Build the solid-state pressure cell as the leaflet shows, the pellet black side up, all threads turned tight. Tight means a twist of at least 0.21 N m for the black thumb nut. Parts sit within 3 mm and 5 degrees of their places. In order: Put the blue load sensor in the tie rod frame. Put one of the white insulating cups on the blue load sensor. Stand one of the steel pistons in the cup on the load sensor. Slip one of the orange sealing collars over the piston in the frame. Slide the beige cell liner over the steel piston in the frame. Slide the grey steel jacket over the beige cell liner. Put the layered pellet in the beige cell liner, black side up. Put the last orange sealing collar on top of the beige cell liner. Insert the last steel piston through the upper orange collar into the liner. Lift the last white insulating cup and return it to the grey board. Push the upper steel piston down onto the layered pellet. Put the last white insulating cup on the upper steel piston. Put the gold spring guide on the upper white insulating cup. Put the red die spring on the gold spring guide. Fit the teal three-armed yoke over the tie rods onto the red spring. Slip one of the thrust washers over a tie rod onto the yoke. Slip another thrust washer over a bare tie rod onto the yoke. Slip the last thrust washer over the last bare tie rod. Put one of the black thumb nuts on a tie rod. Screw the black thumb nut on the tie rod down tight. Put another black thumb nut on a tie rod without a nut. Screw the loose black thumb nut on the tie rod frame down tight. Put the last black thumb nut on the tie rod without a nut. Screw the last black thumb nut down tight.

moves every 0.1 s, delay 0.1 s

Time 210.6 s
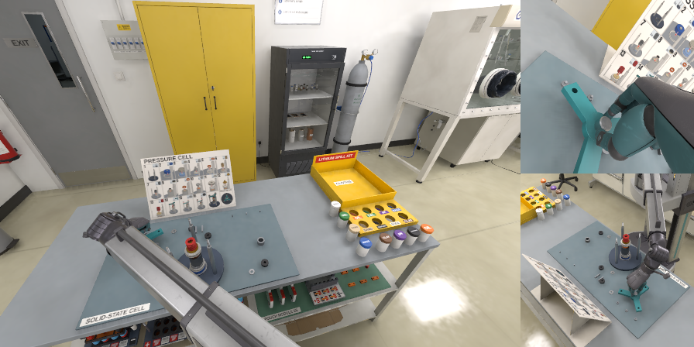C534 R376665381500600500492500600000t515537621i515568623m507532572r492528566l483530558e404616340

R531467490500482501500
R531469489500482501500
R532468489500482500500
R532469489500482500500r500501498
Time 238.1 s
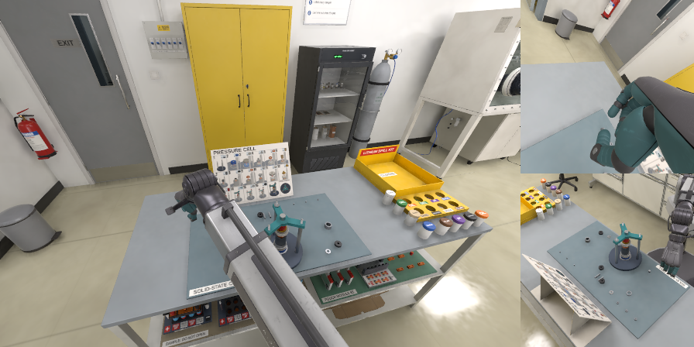C534 R431629371498600503431496572007t518529604i518566605m507536587r492531578l482532570e466588333

B481555501
B482553501
B482553500
B483552500
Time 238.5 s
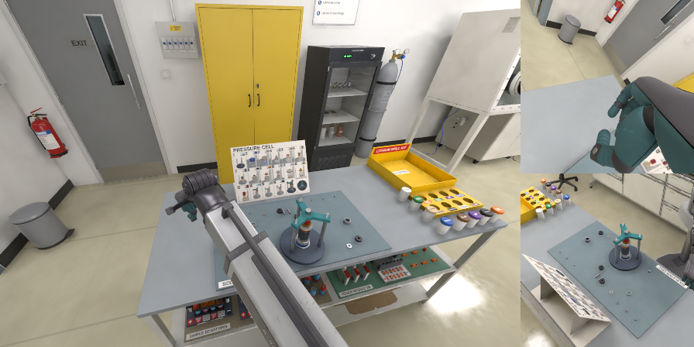C535 R429628370498600504431496573007t518529604i518566605m507536587r492531578l482532570e465587332

B484550500
B484548500
B484546500
B485544500
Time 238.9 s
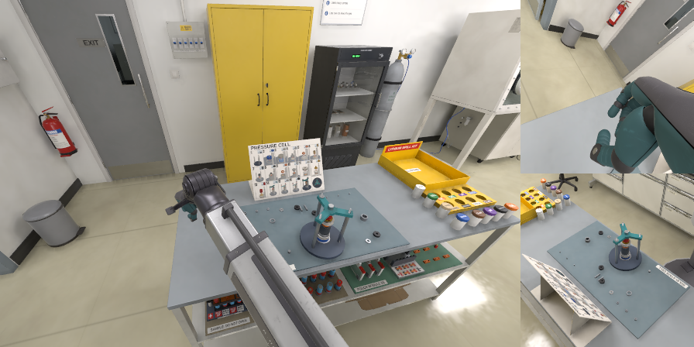C535 R436627371498600503431496573007t518529604i518566605m507536587r492531578l482532570e472586333

B486543500
B487539500
B488536500
B489533500
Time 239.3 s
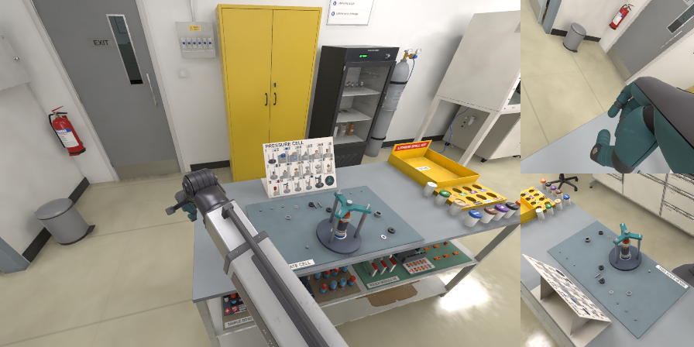C535 R433632371498600503431496572007t518529604i518566605m507536587r492531578l482532570e470591334

B490530501
B491527501
B492523500
B493519500
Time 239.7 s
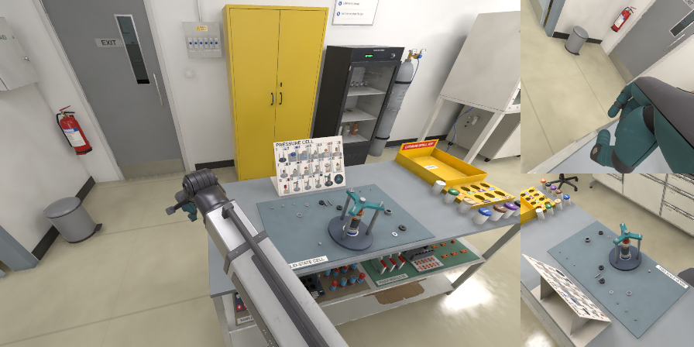C534 R435628373498600503431496572007t518529604i518566605m507536587r492531578l482532570e473587336

B495515500
B496512500
B497508500
B499504500
